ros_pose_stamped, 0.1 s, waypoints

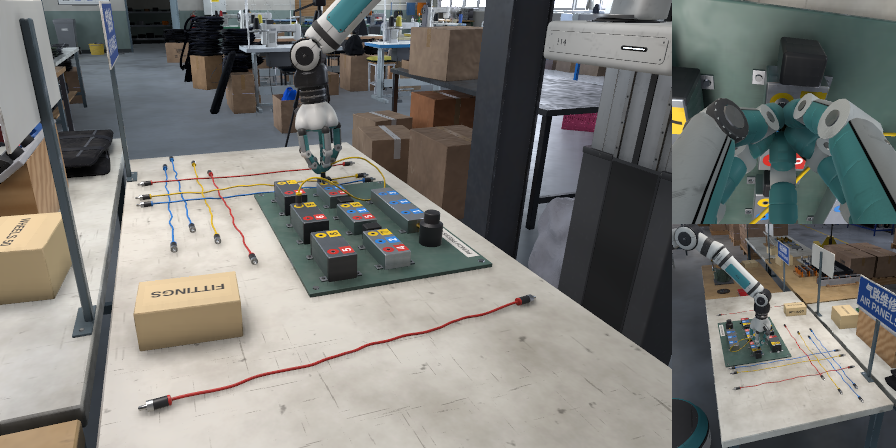R 630 -252 81, -9 10 -99, -67 73 13, 3, tips 0 -12 147, 12 -5 148, 6 6 145, -5 6 145, -12 -5 148. Base. Camera 1000 887 437, -31 -87 -39, -94 33 0
pose: {position: {x: 0.6303, y: -0.2524, z: 0.0813}, orientation: {x: 0.362, y: -0.930, z: -0.063, w: 0.024}}
gripper: {position: 0.0025}
thumb: {thumb_x: 0.0000, thumb_y: -0.0118, thumb_z: 0.1473}
index: {index_x: 0.0124, index_y: -0.0050, index_z: 0.1481}
middle: {middle_x: 0.0057, middle_y: 0.0056, middle_z: 0.1451}
ring: {ring_x: -0.0053, ring_y: 0.0059, ring_z: 0.1448}
little: {little_x: -0.0122, little_y: -0.0047, little_z: 0.1480}
base: {forward: 0.0000, left: 0.0000, turn_left: 0.000}

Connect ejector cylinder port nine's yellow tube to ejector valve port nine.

pose: {position: {x: 0.6257, y: -0.2504, z: 0.0656}, orientation: {x: 0.362, y: -0.929, z: -0.065, w: 0.027}}
gripper: {position: 0.0000}
thumb: {thumb_x: 0.0000, thumb_y: -0.0105, thumb_z: 0.1472}
index: {index_x: 0.0102, index_y: -0.0030, index_z: 0.1471}
middle: {middle_x: -0.0002, middle_y: 0.0065, middle_z: 0.1441}
ring: {ring_x: 0.0017, ring_y: 0.0070, ring_z: 0.1448}
little: {little_x: -0.0100, little_y: -0.0030, little_z: 0.1469}
